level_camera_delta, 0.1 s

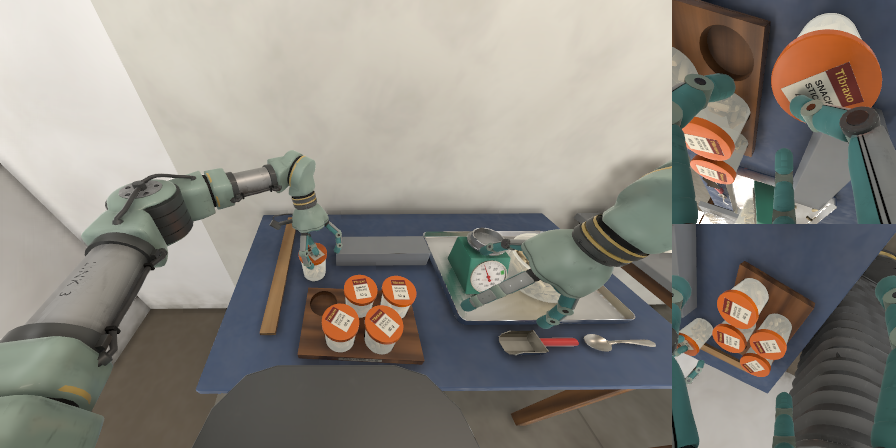R 290 346 227, -22 95 21, -13 18 -97, 142, tips 0 -83 146, 71 41 147, -71 41 146. L -49 471 429, 18 96 -21, -61 28 74, 61, tips 0 14 147, 44 -25 147, -44 -25 147. Base. Head 0 40. Camera 1368, 0 65 76, 100 0 0

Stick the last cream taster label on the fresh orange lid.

R500500500t500500500i500500500m500500500 L499508500500500500499t500498500i500500500m500500500 B500500500 E500500
